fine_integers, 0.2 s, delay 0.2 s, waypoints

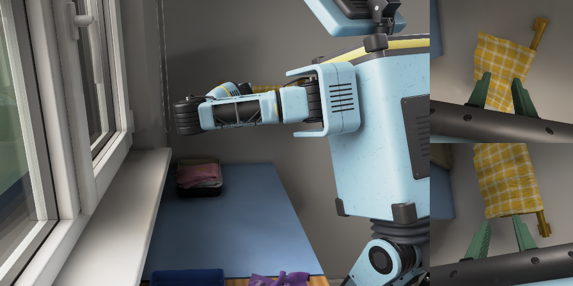R 493 -66 1075, 96 13 -25, 26 -13 96, 37. L 576 150 1100, 81 -52 -29, 26 -13 96, 35. Base. Camera -769 917 1416, 87 -40 -30, -43 -90 -3
49341,-6583,107512,14568,14159,12731,3662,57552,14951,109998,16695,9450,6637,3489,0,0,0

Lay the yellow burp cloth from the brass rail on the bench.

52909,-6062,111512,13713,13519,12533,3362,61143,14354,112498,15419,7930,6725,3490,-13,4,-8
